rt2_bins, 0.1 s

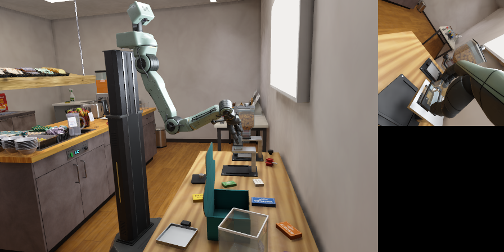R 597 145 206, 30 15 -94, -21 97 8, 57, tips 20 16 149, 30 92 150, 8 92 150, -14 51 68. Base. Camera 991 -1393 607, -41 89 -19, 91 41 -4

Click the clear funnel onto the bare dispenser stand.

0 128 128 123 128 128 128 161 128 128 128 128 128 128 128 128 128 128 128 128 128 128 128
